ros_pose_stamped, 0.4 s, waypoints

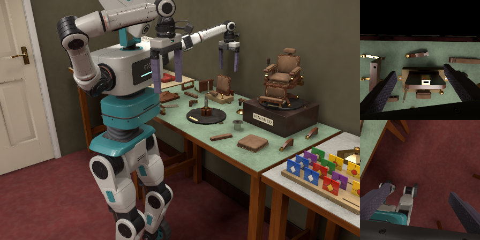R 388 -208 389, 0 0 -100, 0 -100 0, 128. L 202 781 181, 1 -1 -100, 97 -25 1, 103. Base. Camera 1017 -1180 753, -47 78 -40, 86 50 -4
right_pose: {position: {x: 0.3884, y: -0.2083, z: 0.3893}, orientation: {x: -1.000, y: 0.001, z: -0.001, w: 0.001}}
right_gripper: {position: 0.1280}
left_pose: {position: {x: 0.2024, y: 0.7810, z: 0.1812}, orientation: {x: 0.790, y: 0.613, z: 0.000, w: 0.005}}
left_gripper: {position: 0.1030}
base: {forward: 0.0000, left: 0.0000, turn_left: 0.000}

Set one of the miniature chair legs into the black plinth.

right_pose: {position: {x: 0.3884, y: -0.2083, z: 0.3896}, orientation: {x: -1.000, y: 0.001, z: -0.001, w: 0.001}}
left_pose: {position: {x: 0.1962, y: 0.7946, z: 0.0525}, orientation: {x: 0.781, y: 0.624, z: 0.003, w: 0.000}}
base: {forward: -0.0001, left: 0.0000, turn_left: 0.000}
